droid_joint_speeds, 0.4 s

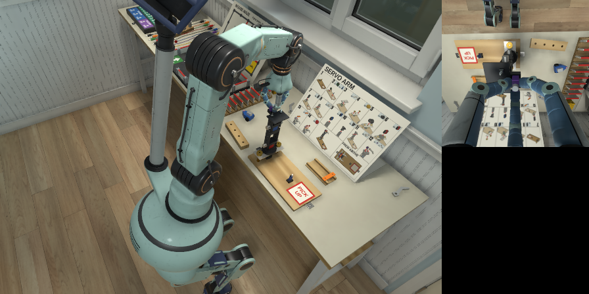R joints -24 -9 110 -5 69 -39, 323 128 1019, -1 -1 -100, 44 90 -1, 11, tips 0 -13 146, 12 7 145, -11 6 146. Torso joints 145. Base. Camera -228 -527 1734, 30 59 -75, 90 -44 2

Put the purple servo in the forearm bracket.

[0.00, 0.00, 0.00, 0.00, 0.00, 0.00, 0.79, 0.000, -0.029, 0.001, 0.027, 0.014, 0.003, -0.025, 0.013, 0.001, 0.000, 0.000, 0.000, 0.000]
